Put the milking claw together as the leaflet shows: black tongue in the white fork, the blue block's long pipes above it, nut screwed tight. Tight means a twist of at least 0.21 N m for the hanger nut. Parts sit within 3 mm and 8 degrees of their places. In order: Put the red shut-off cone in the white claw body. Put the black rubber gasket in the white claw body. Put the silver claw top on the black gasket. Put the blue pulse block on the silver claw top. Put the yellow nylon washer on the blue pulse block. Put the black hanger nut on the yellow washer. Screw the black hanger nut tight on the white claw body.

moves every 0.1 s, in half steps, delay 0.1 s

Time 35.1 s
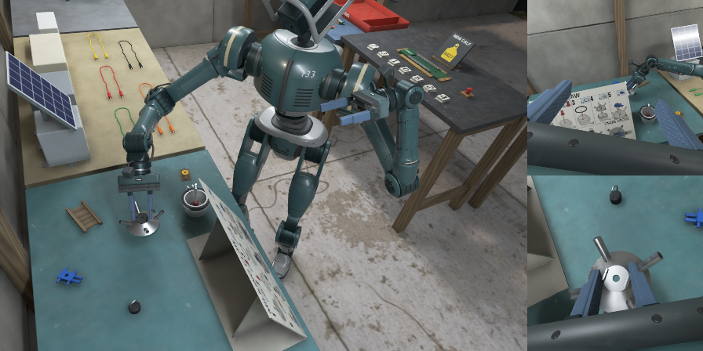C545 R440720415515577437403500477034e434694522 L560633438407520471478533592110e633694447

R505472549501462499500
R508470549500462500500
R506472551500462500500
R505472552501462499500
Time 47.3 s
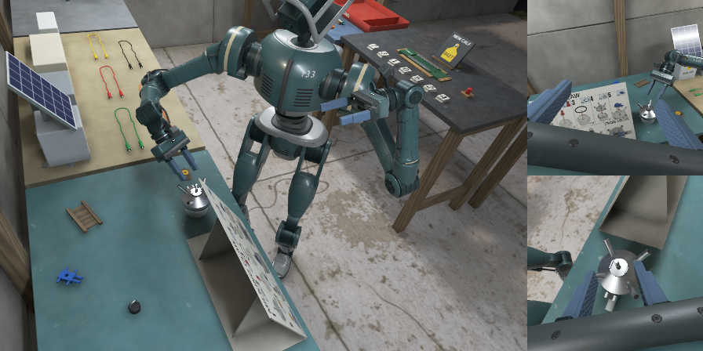C545 R468710453558573463449498414048e426691545 L560633438407520471478533592110e633694447

hold
hold
R499498499
R490492502500508500500
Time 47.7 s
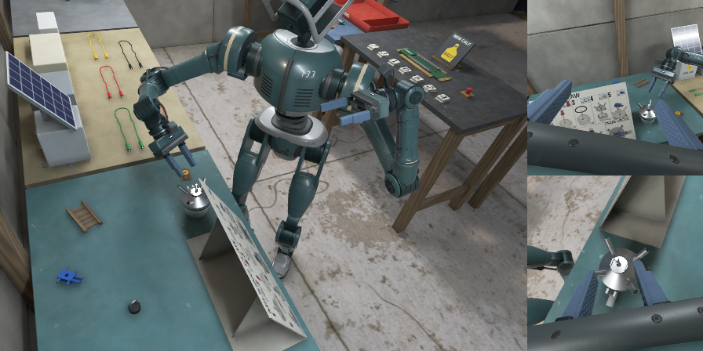C545 R467708454558573463449498414048e425690545 L560633438407520471478533592110e633694447

R480484506501518499497
R469476512503528500500
R462470513503534500500
R458468512503536500500
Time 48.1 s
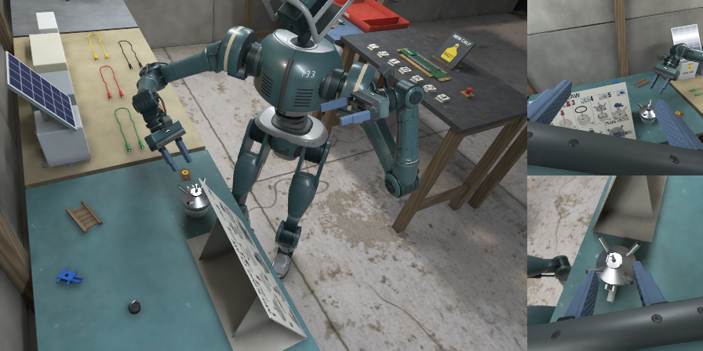C545 R462704455552573456437499423045e424688549 L560633438407520471478533592110e633694447

R458466512503536497500
R458466512503536497500
R456466513501536499497
R455466512501536499500
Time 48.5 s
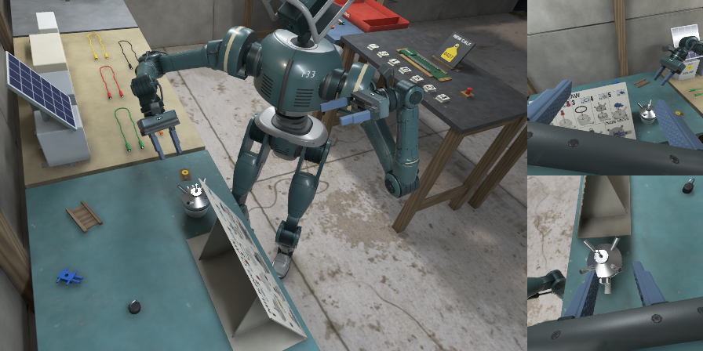C545 R453697458540573445418501442045e421680558 L560633438407520471478533592110e633694447

R454468513501536499500
R455468515501536499500
R455466515501536499500
R455466515501536499500
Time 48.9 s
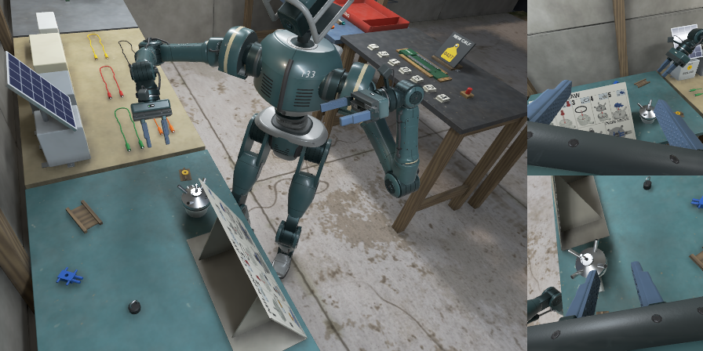C545 R444690461525574437406503466042e420672566 L560633438407520471478533592110e633694447

R455468515503538497500
R455466515503538497500
R455466515501536499500
R454466516503536500500
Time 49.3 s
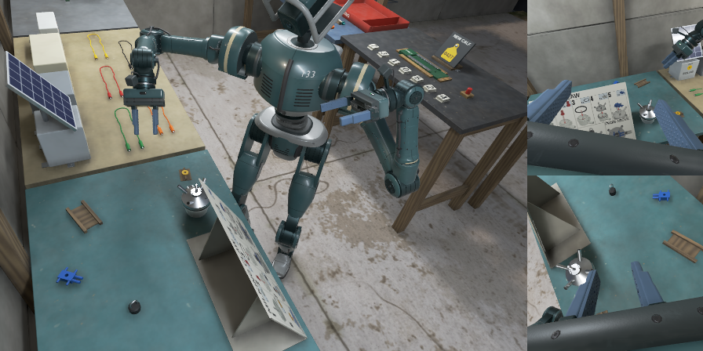C545 R434682464509574434400505492042e420664572 L560633438407520471478533592110e633694447

R455466518503536500500
R454466516501536499500
R455468518501536499500
R455468518501536499500
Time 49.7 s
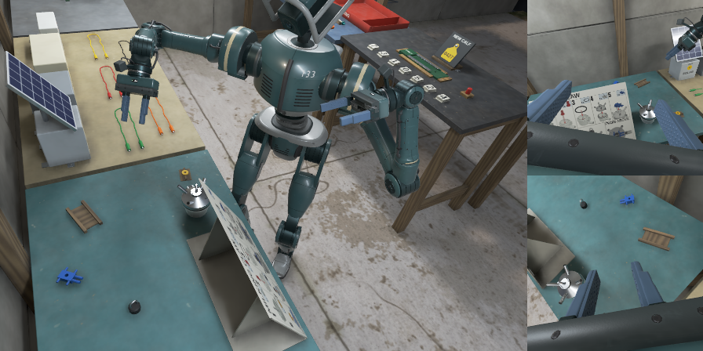C545 R425675468492575435402506519042e420660574 L560633438407520471478533592110e633694447

R455466518501536499500
R456466516503536497500
R459470516504534499500
R466476515503528500500
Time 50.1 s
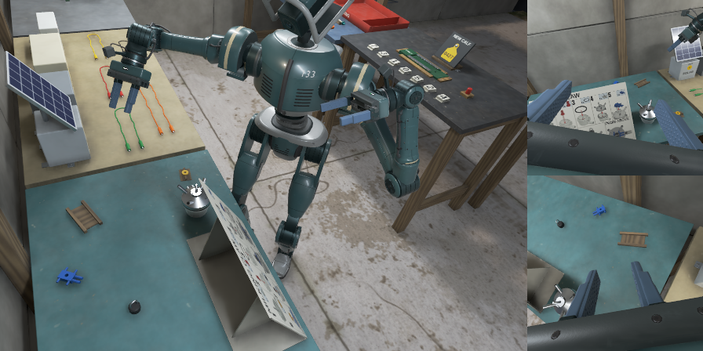C545 R415668472477577440410507544042e420661571 L560633438407520471478533592110e633694447

R476482510500520500500
R486490506500512500500
hold
hold
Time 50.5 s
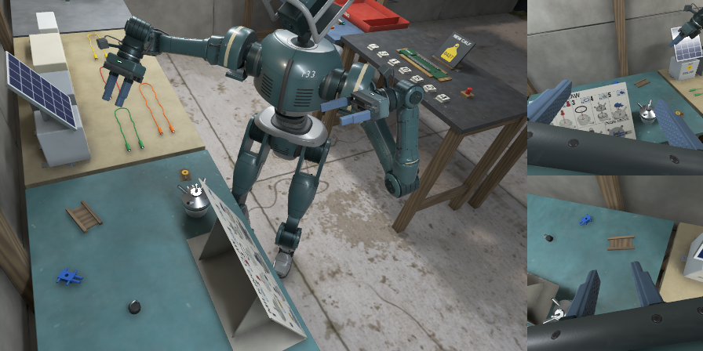C545 R411665474469577444417507555042e419663567 L560633438407520471478533592110e633694447

hold
B501501501
B508505508
B520513519
B530521528
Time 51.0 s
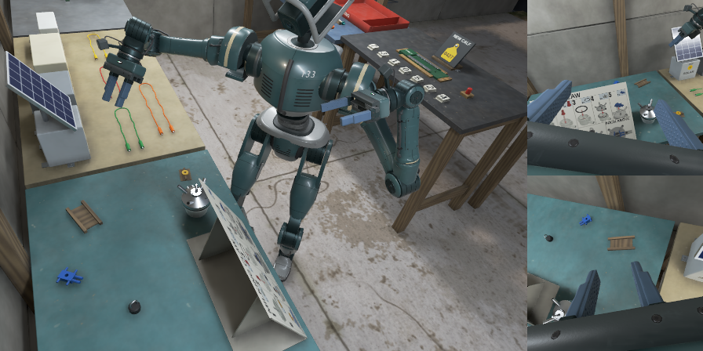C545 R412665472470577444416507554042e419663565 L561633438407520470478533592110e634694446

B532523530
B525517523
R500498506 B513508512
B510505509
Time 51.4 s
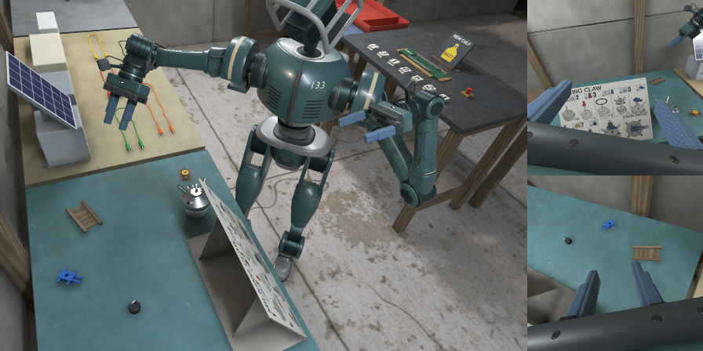C545 R421665446474577442412506548042e420663540 L573633423409520463470533590110e644694438

B519509517
B533517529
B544523538
B549526542
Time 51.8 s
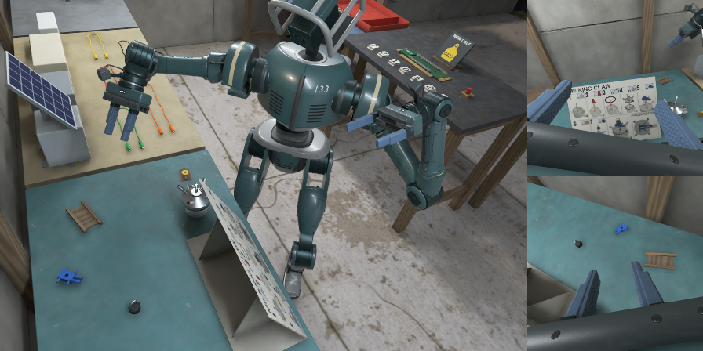C545 R426665432477577440410507543042e421663525 L579633417411520458466533588110e649694434

B546524540
B538520533
B525513521
B511506510
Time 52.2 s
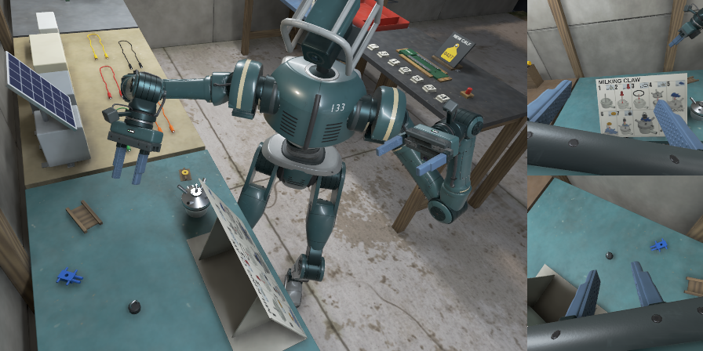C545 R442665395484577439406506533042e426663488 L595633397417520448456533584110e663694424

B510504509
B521507518
B534512528
B536513529
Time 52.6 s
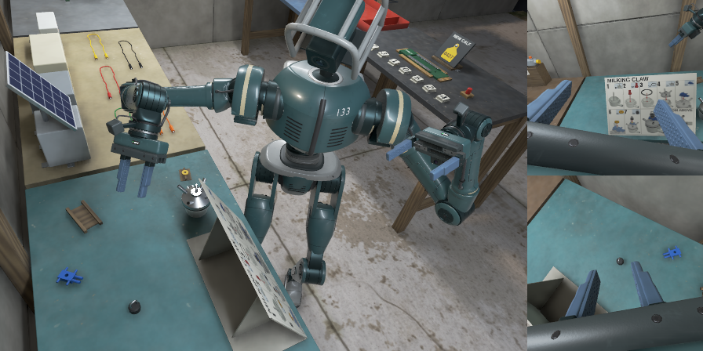C545 R447665385487577437404507529042e428663476 L600632394419520445453534582110e667694421

B527510521
hold
hold
hold
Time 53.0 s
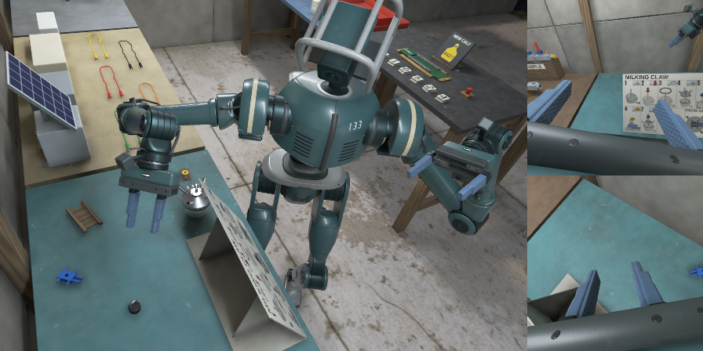C545 R457665365490577437403506523042e432663456 L609633383422520440448533579110e674694416

hold
hold
hold
hold
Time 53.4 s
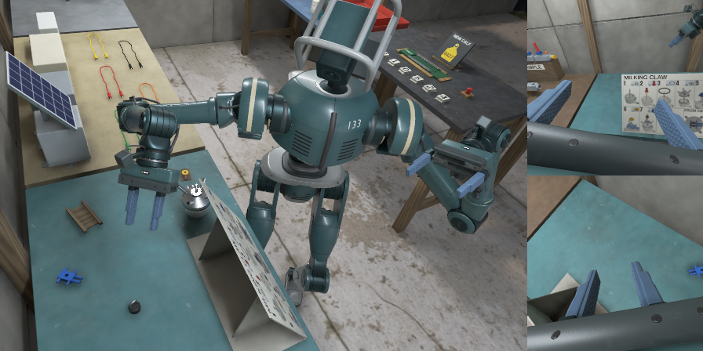C545 R456665366490577437403506523042e432663457 L609633384422520440448533579110e674694417

R487512502500508500500
R474526501502518499500
R461538503502528499500
R455544504502534499500
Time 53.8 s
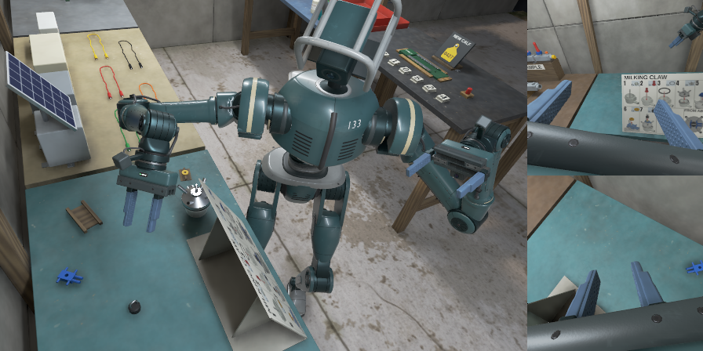C545 R454668366487577438404507529042e431662459 L609633384422520440448533579110e674694416

R453548505502536499500
R452548506502536499500
R452548507504536498500
R452548507504536498500
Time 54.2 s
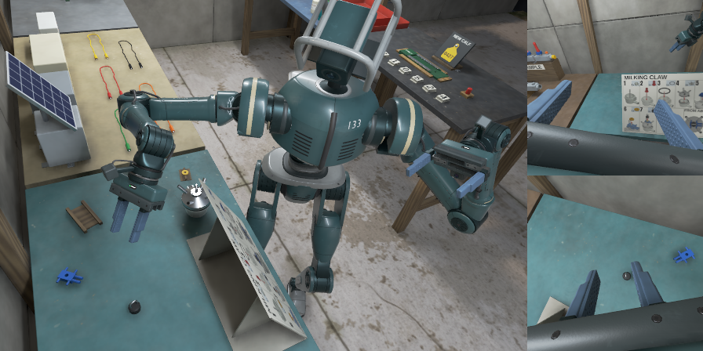C545 R444677367472579445415507552042e431661462 L609633384422520440448533579110e674694416

R454548507502536499500
R454550507503536501500
R454548507503536501500
R454548507504536498500
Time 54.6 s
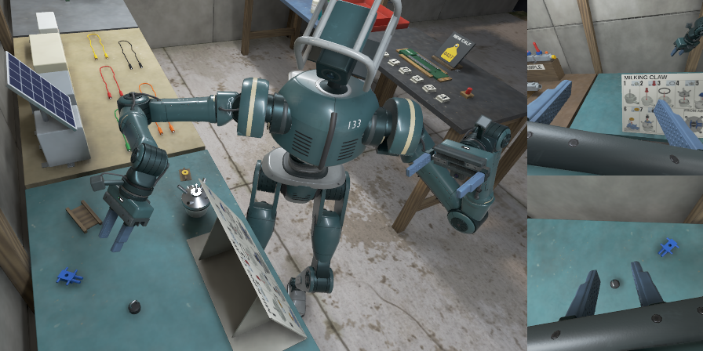C545 R434688369460580455432506573042e431663461 L609633384422520440448533579110e674694416

R452548507504536498500
R455550508502536499500
R455548508502536499500
R455548508503536501500
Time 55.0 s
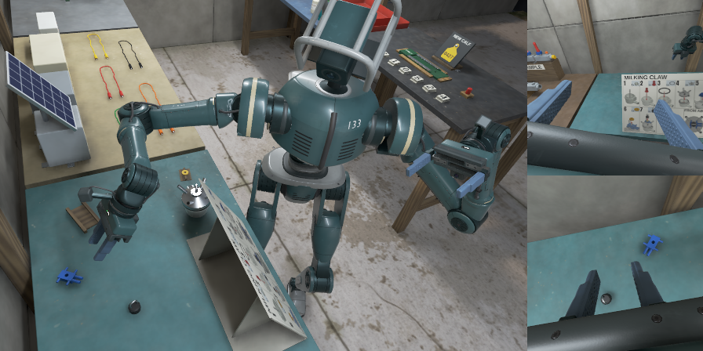C545 R424698370451581469453505588042e432668458 L609633384422520440448533579110e674694416

R457548508503536501500
R457548508502536499500
R457546508502536499500
R457546508504536498500
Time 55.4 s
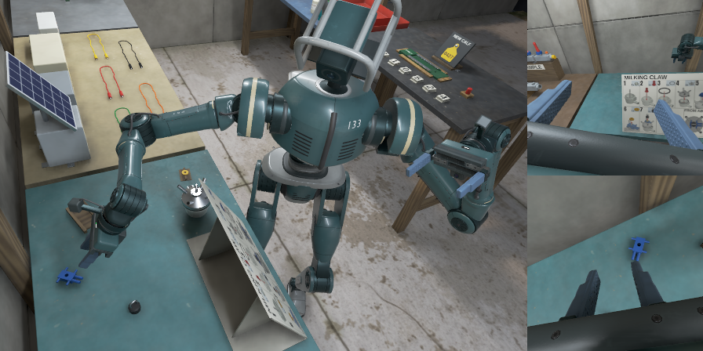C545 R415708372445582485478504598042e434674454 L609633384422520440448533579110e674694416

R457548508504536498500
R457548508503536501500
R460546508503536501500
R461544508502534499500e513508467
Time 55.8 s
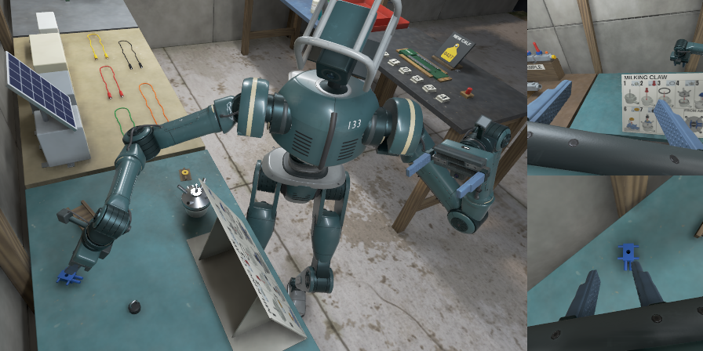C545 R406719374444583502505501600042e437680447 L609633384422520440448533579110e674694416

R470536506502526499500e509498473
R478524504500518500500e506496479
R489512501500510500500
R496504500
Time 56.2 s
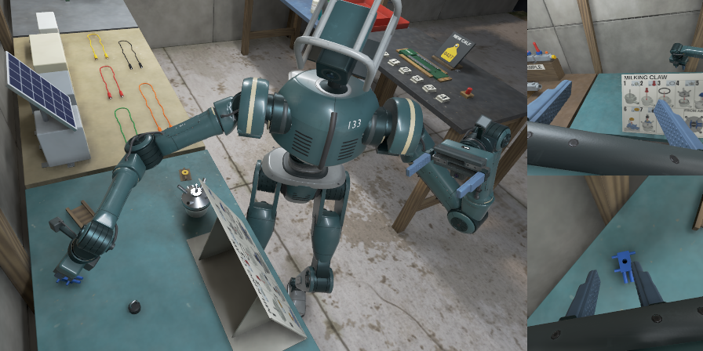C545 R399726375446583514525500597042e440681441 L609633384422520440448533579110e674694417

R500500500
hold
R499502503
R495520507500498500500
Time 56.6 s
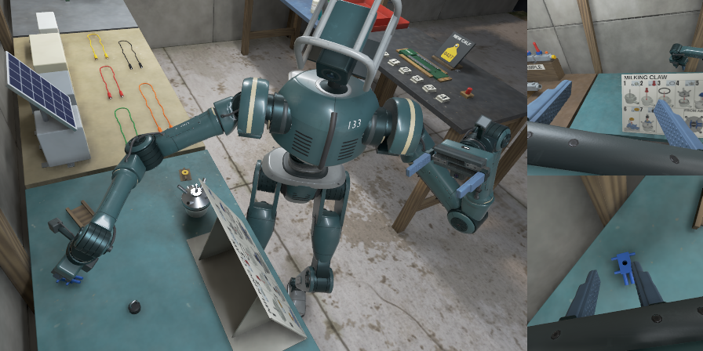C545 R398727375446583515527500596042e440681441 L609633384422520440448533579110e674694417

R489538514500496500500
R484554521500496500500
R480560523500494500500
R484554517
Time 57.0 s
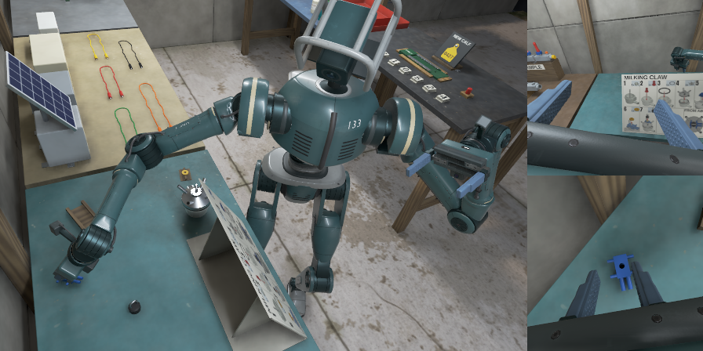C545 R396734378446583514525500597042e439683444 L609633384422520440448533579110e674694417

R486542509
R491534504
R491526504
R494516501
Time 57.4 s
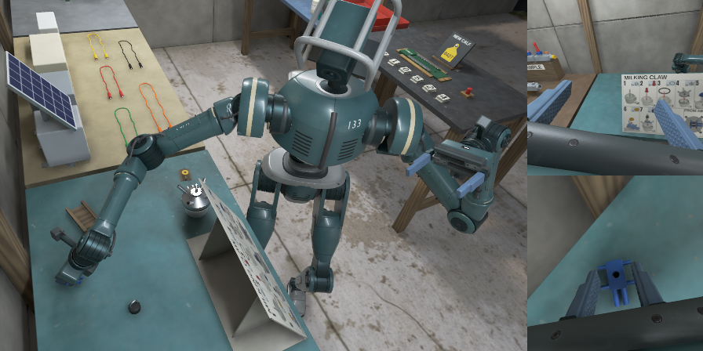C545 R393744380446583513523500597042e440685445 L609633384422520440448533579110e674694417

hold
hold
hold
R500500500500500500472
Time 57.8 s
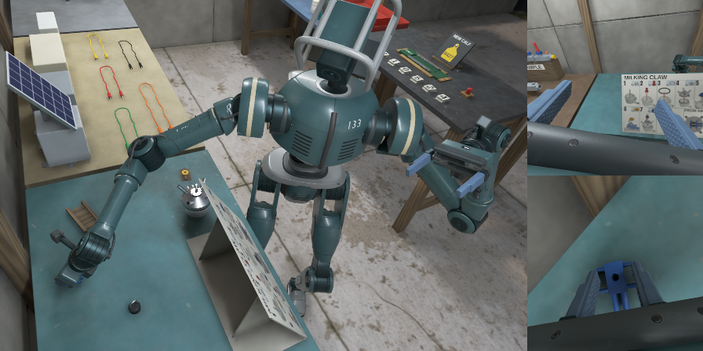C545 R392746380446583513523500597042e440686445 L609633384422520440448533579110e674694417

hold
hold
hold
hold
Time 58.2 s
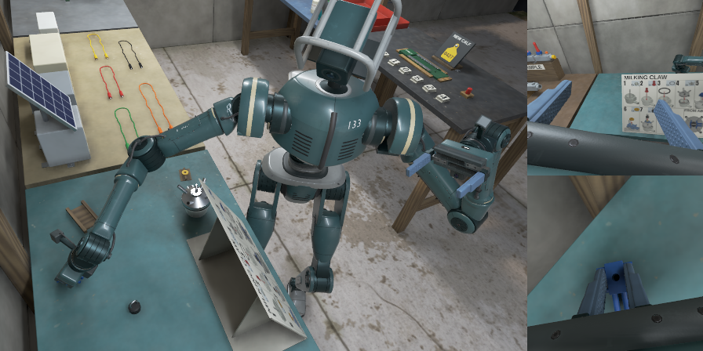C545 R392746380446583513523500597024e440686445 L609633384422520440448533579110e674694417

hold
R500496500
R500476500
R500450500500498500500
R502424499500490500500
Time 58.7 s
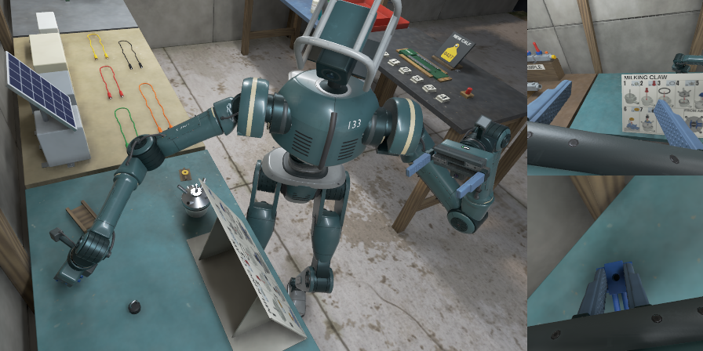C545 R393743380446583513523500597023e440685445 L609633384422520440448533579110e674694417

R505406497500480500500
R511398495500474500500
R518396491500470500500
R528400489502466499500
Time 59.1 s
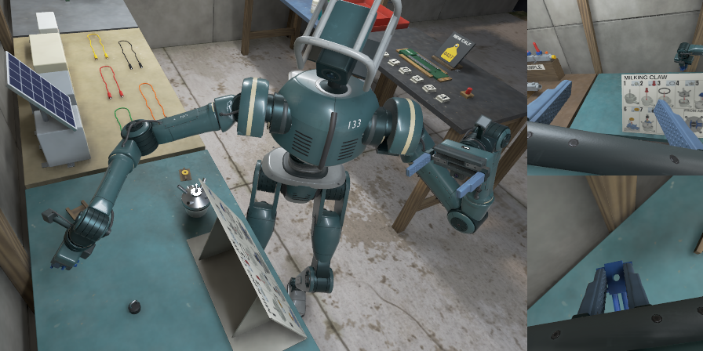C545 R394723379444583504507500600023e435677451 L609633384422520440448533579110e674694417

R536402487502464499500
R543410484500464500500
R551420482500464500500
R557430481500464500500
